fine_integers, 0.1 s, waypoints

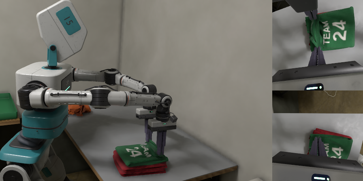R 643 -166 91, 4 -4 -100, -92 -38 -2, 4. L 590 -36 93, 7 -12 -99, -92 -38 -2, 3. Base. Camera 498 -1388 725, 0 96 -27, 100 2 8
64319,-16646,9100,25979,-17433,855,353,58978,-3585,9289,25585,-17085,1995,327,0,0,0

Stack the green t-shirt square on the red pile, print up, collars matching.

64494,-17036,8824,26026,-17460,851,618,58896,-3142,8996,25576,-17080,1962,171,0,2,1
